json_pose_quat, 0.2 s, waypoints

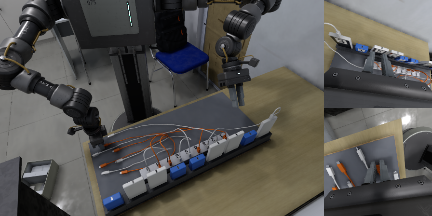R 485 -101 772, 0 0 -100, -94 -33 0, 11. L 491 464 995, 68 13 -72, 36 -92 17, 19. Base. Camera 975 181 1529, -68 0 -74, 5 100 -5
{"right": {"position": [0.485, -0.101, 0.772], "rotation": [0.001, 0.815, -0.579, -0.002], "gripper": 0.011}, "left": {"position": [0.491, 0.464, 0.995], "rotation": [0.012, 0.906, 0.201, 0.373], "gripper": 0.019}, "base": [0.000, 0.000, 0.000]}

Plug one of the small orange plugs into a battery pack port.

{"right": {"position": [0.485, -0.101, 0.771], "rotation": [0.001, 0.815, -0.579, -0.001], "gripper": 0.000}, "left": {"position": [0.496, 0.405, 0.996], "rotation": [0.039, 0.909, 0.208, 0.360]}, "base": [0.000, 0.000, -0.001]}
